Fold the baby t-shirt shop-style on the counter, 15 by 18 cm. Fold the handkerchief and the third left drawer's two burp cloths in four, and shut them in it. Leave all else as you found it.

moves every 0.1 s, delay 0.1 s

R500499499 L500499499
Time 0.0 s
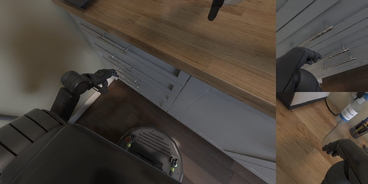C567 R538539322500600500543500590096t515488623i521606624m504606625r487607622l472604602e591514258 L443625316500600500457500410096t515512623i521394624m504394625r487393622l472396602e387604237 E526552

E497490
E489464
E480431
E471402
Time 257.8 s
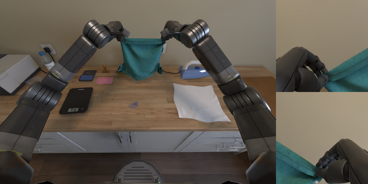C548 R532558400480578559492438578000t513540625i520553626m503552626r487547622l472549609e591575303 L476558400520578559491561422000t517457622i521442625m504444624r488447622l472446609e410573308 E500548

R499524488497500500500e507511492 L500523488497500500500e493510494
R500523482496500499500e510509491 L500523482496500501500
R500522480496500499500 L500522480496500501500
R499521480496500499500 L500521479496500501500
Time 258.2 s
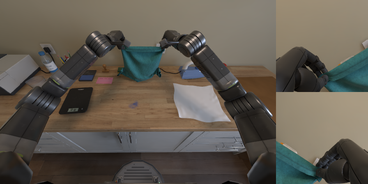C548 R532566396481580556492442581000t513540625i520553626m503552626r487547622l472549609e594578300 L476567396519581556491558419000t517457622i521443625m504444624r488447622l472446609e407576306 E500548

R499521479495500499500 L500521479495500501500
R499521478495500499500 L499521478495499501500
R499519477495500499500 L499519478495499501500
R500518477496500499500 L500518477496500501500
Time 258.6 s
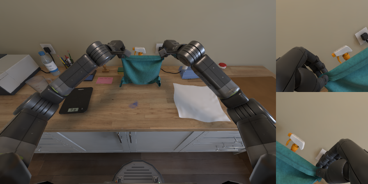C548 R532576386482584550491448585000t513540625i520553626m503552626r487547622l472549609e598583295 L476577386518585550491552415000t517457622i521443625m504444624r488447622l472446609e404582302 E500548

R500517476496500499500 L500517476496500501500
R500518476495500499500 L500517475495500501500
R499517475495500499500 L500517475495500501500e492505492
R499517475495500499500 L500517475496500501500
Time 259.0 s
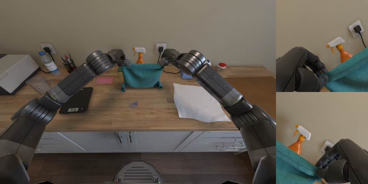C548 R532584377483588545491453588000t513540625i520553626m503552626r487547622l472549609e601587291 L476584377517588545490547412000t517457622i521443625m504444624r488447622l472446609e401585299 E500548

R500517476496501499500 L499517476496500501500
R500517476496501499500 L500517476495500501500
R499517475496500499500 L500517476495499501500
R500517475495500499500e507503491 L500518476496499501500
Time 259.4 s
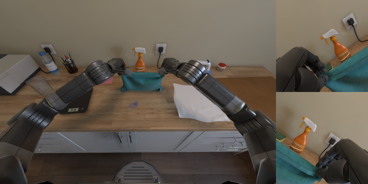C548 R532591369484590541491457590000t513540625i520553626m503552626r487547622l472549609e603589288 L476591368516590540490542410000t517457622i521443625m504444624r488447622l472446609e399588296 E500548

R500518476495500498500e508502491 L500518476496500501500
R499518477495500498500 L500518476495500502500
R499518477495500498500 L500518477494500502500
R499519477494500498500 L500518477494500502500
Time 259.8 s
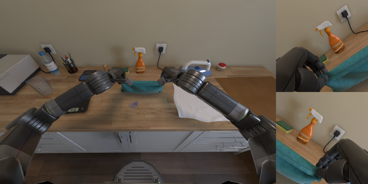C548 R532599358486593534490464593000t513540625i520553626m503552626r487547622l472549609e606591283 L476599358513593534489535407000t517457622i521443625m504444624r488447622l472446609e397592292 E500548

R500519477494501498500 L500519477494500502500
R499519477494501498500 L500519477495499502500e497504494
R499518476495500497500 L500519477494499502500e497504495
R499518477495500497500 L499518477494500503500
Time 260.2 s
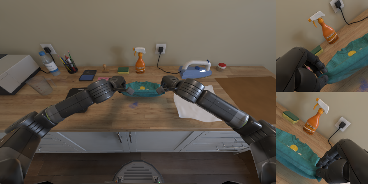C548 R532608349490596527490472596000t513541625i520553626m503552626r487547622l472549609e607594280 L476608349511596527490528404000t517457622i521443625m504444624r488447622l472446609e396594290 E500548

R500519477494500498500 L500518476494500503500
R500519477494500498500 L500518476495500502500
R499518476494500498500 L500519477495499502500
R499518476494501498500 L500518477494499502500
